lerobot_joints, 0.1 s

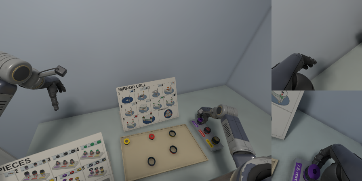R joints 76 44 -55 63 41 -56 -11, 496 -568 62, 0 0 -100, 94 -34 0, 28, tips 13 23 124, 24 66 125, 6 65 125, -10 43 56, -22 42 51. L joints 39 77 -52 92 51 -98 34, 567 210 365, 0 0 -100, -100 0 0, 96, tips 15 12 123, 21 -106 124, 4 -106 125, -13 -107 122, -28 -104 102. Torso joints 683. Base. Camera 117 -21 716, 76 -19 -63, -24 -97 0
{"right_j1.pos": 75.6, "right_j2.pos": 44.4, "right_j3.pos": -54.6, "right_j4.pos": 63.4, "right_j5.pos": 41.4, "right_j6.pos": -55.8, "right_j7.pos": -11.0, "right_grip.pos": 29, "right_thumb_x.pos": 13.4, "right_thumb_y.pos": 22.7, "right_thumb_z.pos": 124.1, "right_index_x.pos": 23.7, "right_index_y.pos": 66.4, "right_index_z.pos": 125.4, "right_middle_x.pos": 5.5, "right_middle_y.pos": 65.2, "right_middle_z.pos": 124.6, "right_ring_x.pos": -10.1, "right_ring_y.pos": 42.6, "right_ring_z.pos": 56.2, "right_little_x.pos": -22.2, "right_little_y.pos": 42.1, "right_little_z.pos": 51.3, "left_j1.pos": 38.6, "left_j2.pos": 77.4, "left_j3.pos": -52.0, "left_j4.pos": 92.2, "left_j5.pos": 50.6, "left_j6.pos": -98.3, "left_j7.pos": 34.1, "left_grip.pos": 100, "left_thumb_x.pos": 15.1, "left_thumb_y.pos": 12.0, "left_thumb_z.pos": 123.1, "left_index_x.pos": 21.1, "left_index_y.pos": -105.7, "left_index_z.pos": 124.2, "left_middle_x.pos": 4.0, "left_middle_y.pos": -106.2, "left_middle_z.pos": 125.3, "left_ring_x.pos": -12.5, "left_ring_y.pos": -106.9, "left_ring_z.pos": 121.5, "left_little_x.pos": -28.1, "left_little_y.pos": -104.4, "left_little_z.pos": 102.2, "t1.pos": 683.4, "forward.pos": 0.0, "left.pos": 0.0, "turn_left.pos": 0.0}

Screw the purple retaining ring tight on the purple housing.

{"right_j1.pos": 75.2, "right_j2.pos": 43.8, "right_j3.pos": -54.6, "right_j4.pos": 62.6, "right_j5.pos": 40.6, "right_j6.pos": -54.7, "right_j7.pos": -10.3, "right_grip.pos": 13, "right_thumb_x.pos": 21.2, "right_thumb_y.pos": 62.8, "right_thumb_z.pos": 108.2, "right_index_x.pos": 20.9, "right_index_y.pos": 44.6, "right_index_z.pos": 117.5, "right_middle_x.pos": 5.0, "right_middle_y.pos": 47.7, "right_middle_z.pos": 116.8, "right_ring_x.pos": -10.6, "right_ring_y.pos": 42.6, "right_ring_z.pos": 55.6, "right_little_x.pos": -21.9, "right_little_y.pos": 42.0, "right_little_z.pos": 51.6, "left_j1.pos": 38.5, "left_j2.pos": 77.4, "left_j3.pos": -52.1, "left_j4.pos": 92.0, "left_j5.pos": 50.5, "left_j6.pos": -98.2, "left_j7.pos": 34.1, "left_grip.pos": 100, "left_thumb_x.pos": 15.1, "left_thumb_y.pos": 12.0, "left_thumb_z.pos": 123.1, "left_index_x.pos": 21.1, "left_index_y.pos": -105.7, "left_index_z.pos": 124.2, "left_middle_x.pos": 4.0, "left_middle_y.pos": -106.2, "left_middle_z.pos": 125.3, "left_ring_x.pos": -12.5, "left_ring_y.pos": -106.9, "left_ring_z.pos": 121.5, "left_little_x.pos": -28.1, "left_little_y.pos": -104.4, "left_little_z.pos": 102.2, "t1.pos": 683.3, "forward.pos": 0.0, "left.pos": 0.0, "turn_left.pos": 0.0}
